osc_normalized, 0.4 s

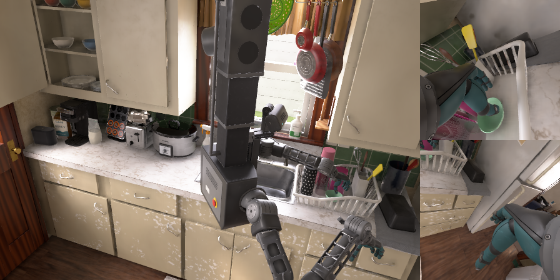R 418 -456 187, 0 0 -100, 100 0 0, 96, tips 15 -12 123, 21 106 124, 4 106 125, -13 107 122. L 726 15 120, 18 -1 -98, -98 4 -18, 46, tips 15 -16 124, 21 -77 125, 4 -78 125, -12 -78 122. Base. Camera -529 -1108 1176, 32 83 -46, 94 -34 4

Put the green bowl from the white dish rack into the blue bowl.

[0.000, 0.000, 0.000, 0.000, 0.000, 0.000, -1.00, 0.000, 0.000, 0.000, 0.000, 0.000, 0.000, 0.000, 0.000, 0.000, 0.000, 0.000, 0.000, -0.185, 0.177, -0.060, 0.002, 0.002, 0.098, 0.03, 0.000, 0.000, 0.000, 0.000, 0.000, 0.000, 0.000, 0.000, 0.000, 0.000, 0.000, 0.000, 0.000, 0.000, 0.000]
